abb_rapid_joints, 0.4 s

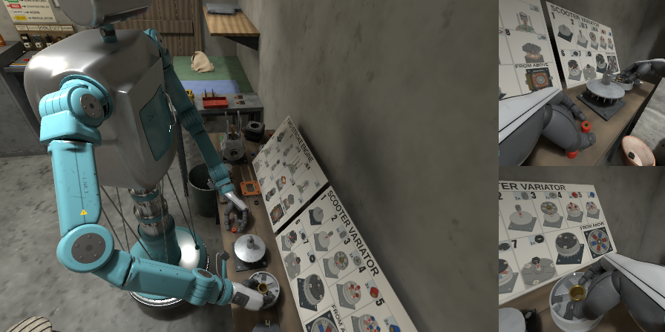R joints 23 53 -55 68 114 3 10, 508 -386 41, 41 58 -70, 82 -58 0, 23, tips 15 20 125, 16 73 125, 7 43 74. L joints 26 0 -67 58 10 -14 76, 397 -160 14, -11 -73 -68, -99 15 0, 16, tips 15 -25 125, 16 -68 125, 6 -44 74. Torso joints 445. Base. Camera 445 -732 836, -1 75 -66, 100 6 6
T_ROB_R: MoveAbsJ [22.5,53.1,-54.7,68.4,114.0,3.4,9.9], vmax, fine, tool0;
T_ROB_R: g_MoveTo 22.7;
T_ROB_R: Set_thumb [15.3,20.4,124.6];
T_ROB_R: Set_index [15.6,72.9,125.4];
T_ROB_R: Set_middle [6.6,43.2,73.9];
T_ROB_L: MoveAbsJ [26.4,-0.3,-66.6,58.5,9.6,-13.6,76.5], vmax, fine, tool0;
T_ROB_L: g_MoveTo 15.6;
T_ROB_L: Set_thumb [15.0,-25.2,124.5];
T_ROB_L: Set_index [15.5,-68.2,125.3];
T_ROB_L: Set_middle [6.3,-43.5,73.9];
Set_torso [444.8];
Set_base [0.0,0.0,0.0];

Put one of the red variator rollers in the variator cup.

T_ROB_R: MoveAbsJ [23.4,53.5,-56.5,68.7,115.1,4.4,9.8], vmax, fine, tool0;
T_ROB_R: g_MoveTo 15.1;
T_ROB_R: Set_thumb [15.2,26.4,124.6];
T_ROB_R: Set_index [15.1,67.8,125.4];
T_ROB_R: Set_middle [6.6,43.9,73.4];
T_ROB_L: g_MoveTo 8.5;
T_ROB_L: Set_thumb [14.9,-31.2,124.5];
T_ROB_L: Set_index [15.5,-64.1,125.3];
T_ROB_L: Set_middle [6.3,-43.5,73.8];
Set_base [0.0,-0.2,0.0];
